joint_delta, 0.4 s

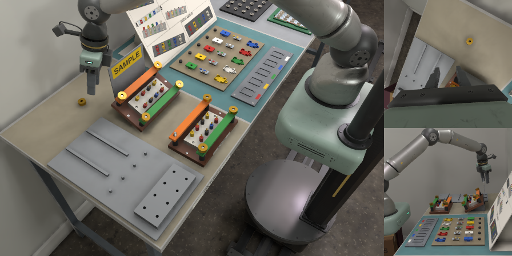R joints -33 50 5 63 5 56 0, 601 434 149, 9 24 -97, 55 -82 -15, 40. Torso joints 499. Base. Camera 18 841 755, 34 -54 -77, -84 -55 2

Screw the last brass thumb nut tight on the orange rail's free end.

R569665579196451614134500 B500500500
